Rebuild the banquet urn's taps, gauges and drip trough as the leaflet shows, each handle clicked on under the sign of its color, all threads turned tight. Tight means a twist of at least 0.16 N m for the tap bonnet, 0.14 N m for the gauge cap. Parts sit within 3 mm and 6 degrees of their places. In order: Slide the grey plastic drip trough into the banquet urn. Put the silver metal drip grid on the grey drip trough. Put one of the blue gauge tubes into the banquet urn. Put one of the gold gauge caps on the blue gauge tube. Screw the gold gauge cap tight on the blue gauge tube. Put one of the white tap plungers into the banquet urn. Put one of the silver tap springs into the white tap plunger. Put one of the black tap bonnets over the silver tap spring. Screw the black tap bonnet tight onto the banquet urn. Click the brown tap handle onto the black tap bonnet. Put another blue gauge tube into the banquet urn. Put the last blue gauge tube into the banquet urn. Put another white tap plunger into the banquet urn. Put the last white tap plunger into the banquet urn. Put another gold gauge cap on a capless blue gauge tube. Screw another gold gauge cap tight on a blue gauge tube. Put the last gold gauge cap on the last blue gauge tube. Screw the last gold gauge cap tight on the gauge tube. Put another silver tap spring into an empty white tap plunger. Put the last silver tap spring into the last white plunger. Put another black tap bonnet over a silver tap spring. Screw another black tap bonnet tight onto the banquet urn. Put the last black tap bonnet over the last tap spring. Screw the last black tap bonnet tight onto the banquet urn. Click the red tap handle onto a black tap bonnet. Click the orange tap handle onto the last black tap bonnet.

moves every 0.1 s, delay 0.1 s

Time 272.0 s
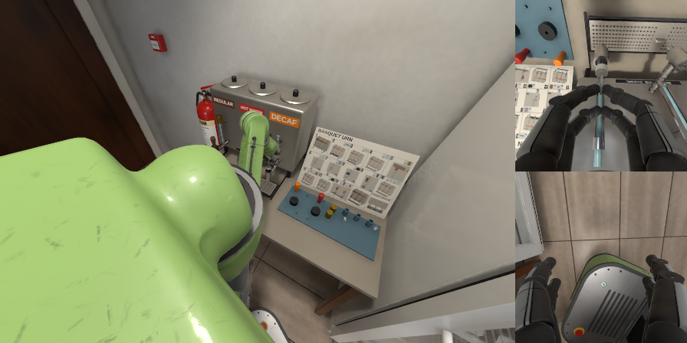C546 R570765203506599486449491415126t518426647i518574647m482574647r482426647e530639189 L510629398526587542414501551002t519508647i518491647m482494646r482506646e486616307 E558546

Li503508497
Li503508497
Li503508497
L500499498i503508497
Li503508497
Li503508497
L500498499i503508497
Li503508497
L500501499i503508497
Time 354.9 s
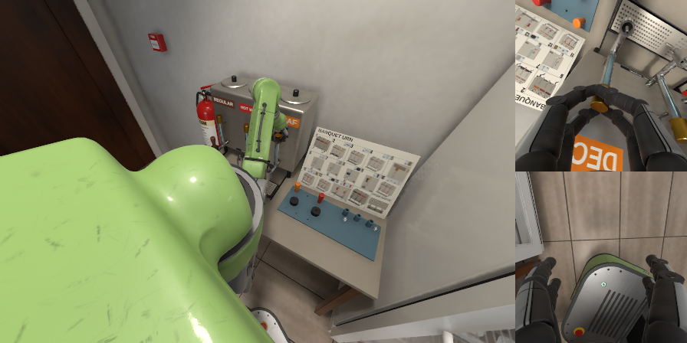C546 R570764203506599486449491415126t518426647i518574647m482574647r482426647e531638189 L518612409524589538405514526000t520497641i518490645m482493646r482508647e491600323 E558546

L499501498515551522500t498499500i500518492m500515491r500480489
L499501498516551522500t498498499i500520491m500515491r500478488
L499500499516551522500
L499500499515551521500
L498500500515551521500
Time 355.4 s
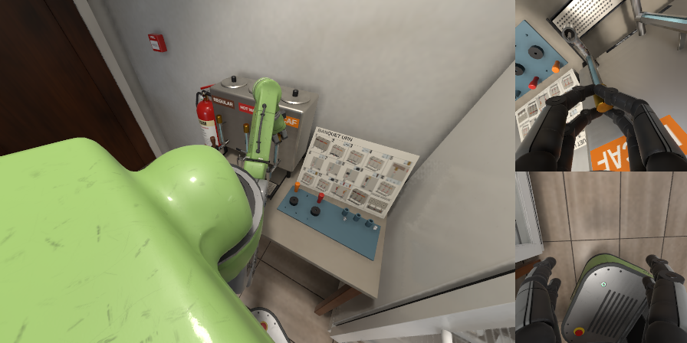C546 R570765203506599486449491415126t518426647i518574647m482574647r482426647e530638189 L517612409523590537467471590000t521497641i518488646m482497644r482510648e492603327 E558546

L498500501515550521500t499498500m500510495
L499499501513545519500t499504502i500515493m500503498r500487493
L500500500511538516500t499515504i500502497m500490502r500502498
L500500500508529512500t499523506i500493500m500482504r500512501
L501499500505516507500t499526507i500493500m500481505r500512501
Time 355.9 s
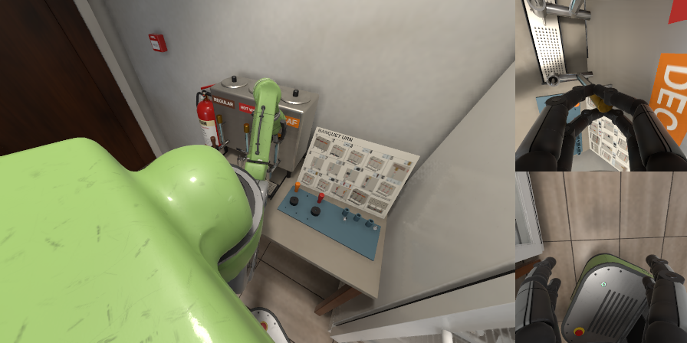C546 R570764203506599486449491415126t518426647i518574647m482574647r482426647e531638189 L517612409522590538553456572000t520496640i518487647m482499642r482508646e492607329 E558546

L502498500500491498500t499529508m500480505r500511501
L503500500495467491500t497526506m500480505r500508500
L502500498493454486500t498508501m500495501r500502500
L501498497494451485500t499496500m500501500r500499500
L500498497495451484500t500492499m500504499
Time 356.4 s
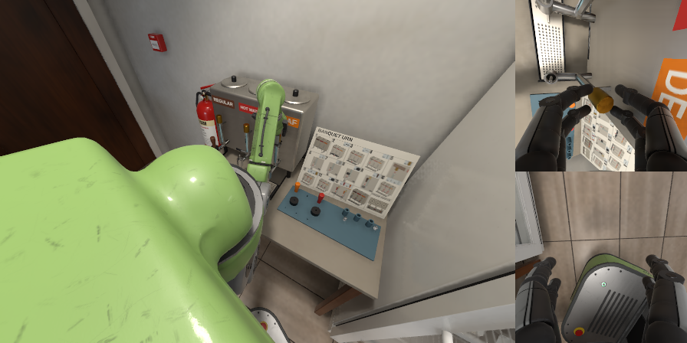C546 R570765203506599486449491415126t518426647i518574647m482574647r482426647e530638189 L517613409517589541531455584032t518528648i518480647m482476647r482522647e493607327 E558546

L500498498495452484500
L500500499496452484500
L501499499497452484500
L501499499498452483500
L501499499499452483500
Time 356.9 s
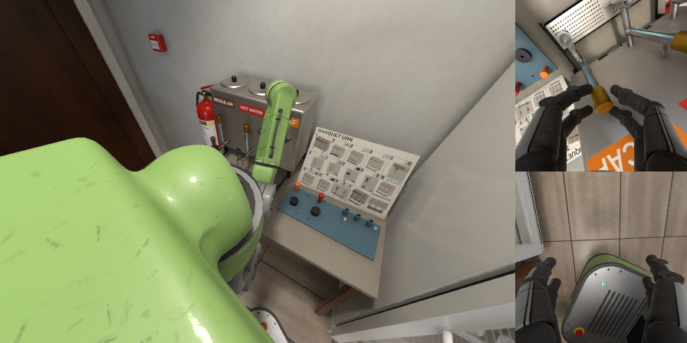C546 R570764203506599486449491415126t518426647i518574647m482574647r482426647e531638189 L518612409505589545443466575024t518520647i518480647m482480646r482520647e497604323 E558546

L501499498500451483500
L500499498501452483500t500497500i500503500m500502500r500497500
L500499499502452483500t500495500i500505500m500504500r500495500
L501499499503455485500t500495500i500505500m500504500r500495500
L500498499502471491500t500495500i500505500m500504500r500495500
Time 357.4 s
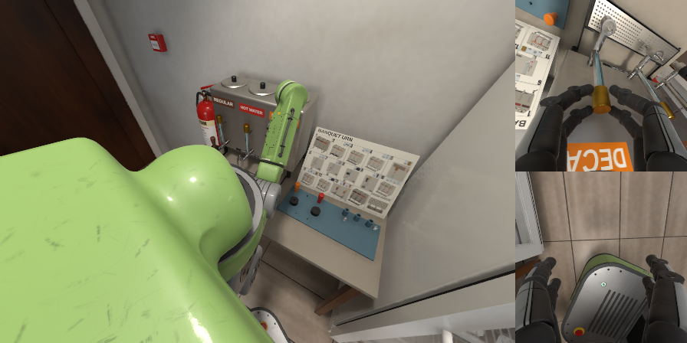C546 R570764203506599486449491415126t518426647i518574647m482574647r482426647e531638189 L518612409492589544400495493017t518517647i518483647m482482646r482517647e500599321 E558546

L500498499501491496500t500495500i500505500m500504500r500495500
L499499498500513499500t500495500i500505500m500504500r500495500
L498499498500525500500t500495500i500506500m500504500r500497500
L498499498501520500500t500500499i500506499m500499500r500500499
L499499499501509500500t500498499i500504498m500503499r500495498
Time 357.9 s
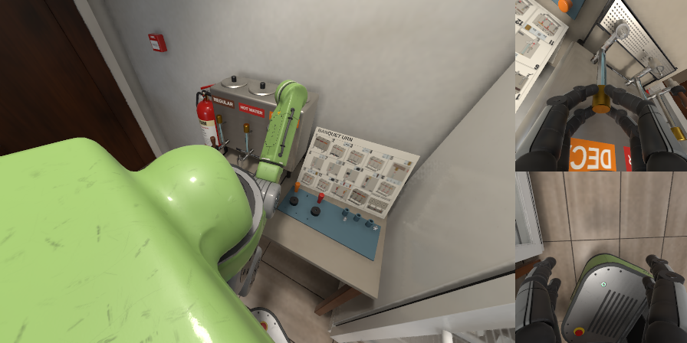C546 R570764203506599486449491415126t518426647i518574647m482574647r482426647e531638189 L518612409497589545400500493006t518511647i518488647m482486647r482514647e498599321 E558546

L500499499500502500500t500493497i500511495m500510496r500488495
Lt500490496i500515493m500515494r500483493
L499499499
L499499499500502500500t500490495i500516492m500514493r500483492
L498499499501514500500m500514494r500483493
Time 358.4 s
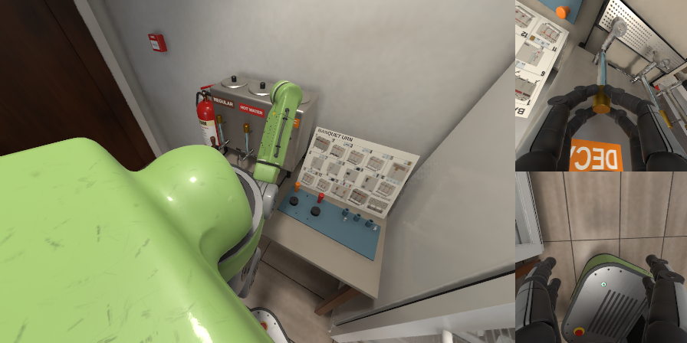C546 R570765203506599486449491415126t518426647i518574647m482574647r482426647e531638189 L518612409501589545400500501003t519509646i518490647m482488646r482512647e497600321 E558546

L497499499501528500500t500489495i500518491m500515493r500482492
L497498499501535500500t499489495i500520490m500516492r500480491
L497498500501536500500i500522489m500517492r500479490
L498498500501537500500t498491496i500521490
L498498499501537499500
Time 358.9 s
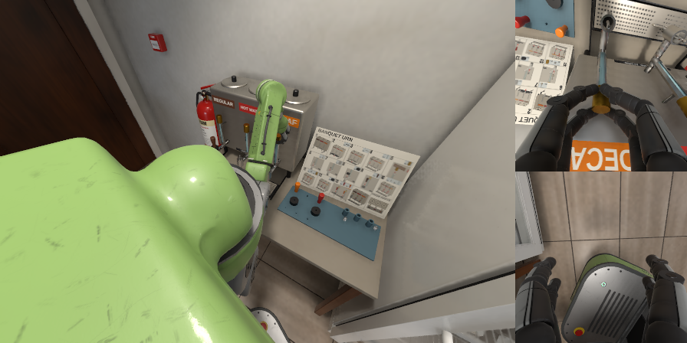C546 R570764203506599486449491415126t518426647i518574647m482574647r482426647e531638189 L517613409520590540410501544000t521504644i518488647m482491645r482510646e492600322 E558546

L498498499502537499500i500522489
L497498499502537499500
L497497499502537499500
L497497500502535498500
L497496499502523498500t496497500i500523489m500510494r500482492
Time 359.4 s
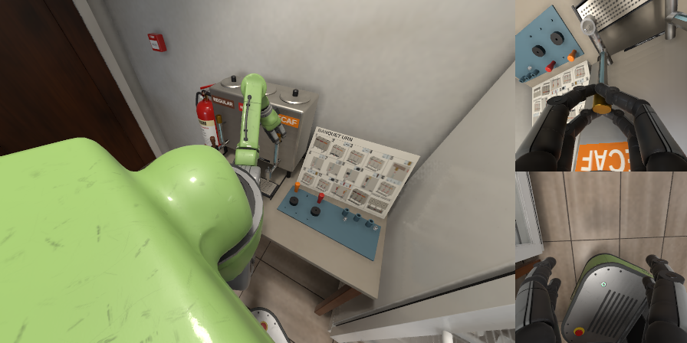C546 R570765203506599486449491415126t518426647i518574647m482574647r482426647e530638189 L517613409541590515462502593000t522497641i518489647m482498643r482507645e485592333 E558546

hold
L497496499
Lt496499500i500525489m500510494r500483492
L497496498502500499500t497499500i500525489
Lt497504502i500517492m500504497r500491495
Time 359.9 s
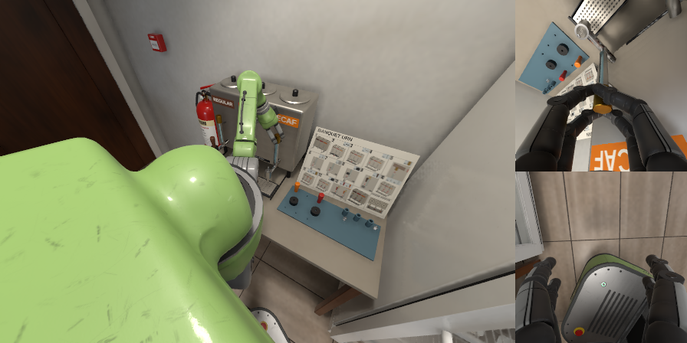C546 R570765203506599486449491415126t518426647i518574647m482574647r482426647e530638189 L517613409544589510475502597000t522495640i518488648m482498644r482505645e485590334 E558546

Lt497516505i500502497m500491501r500504499
Lt497523506i500492499m500482503r500514501
Lt497526507i500491499m500480503r500515501
Lt497528507m500484502r500513501
Lt498521504m500494500r500508500
